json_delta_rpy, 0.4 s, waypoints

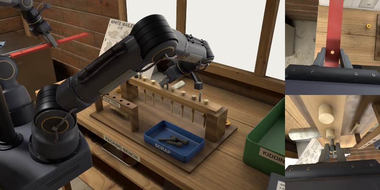R 523 -210 1001, 0 72 -70, -100 0 0, 16. L 364 335 1093, 42 0 -91, -1 -100 0, 36. Base. Camera -239 -841 1492, 62 62 -48, 69 -72 -4

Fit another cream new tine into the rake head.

{"right": {"position": {"x": -0.3, "y": -0.3, "z": -8.0}, "rotation": {"roll": 0.0, "pitch": 0.1, "yaw": -0.5}, "grip": 0.29}, "left": {"position": {"x": -0.2, "y": 0.2, "z": 0.2}, "grip": 0.22}, "base": {"forward": -0.1, "left": 0.1, "turn_left": 0.0}}
